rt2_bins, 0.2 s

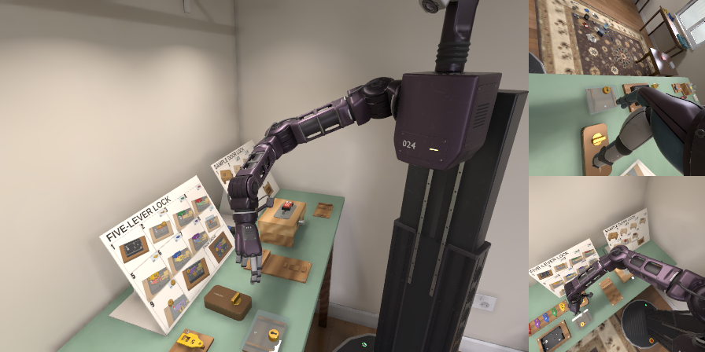R 514 -199 151, 1 -23 -97, 33 92 -21, 81, tips 13 -11 103, 20 88 105, 5 90 105, -8 34 55, -18 33 50. Base. Camera 862 342 652, -55 -75 -37, -80 60 -2

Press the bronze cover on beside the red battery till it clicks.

0 142 124 120 144 124 68 0 128 128 128 128 128 128 128 128 128 128 128 128 128 128 128 128 128 128
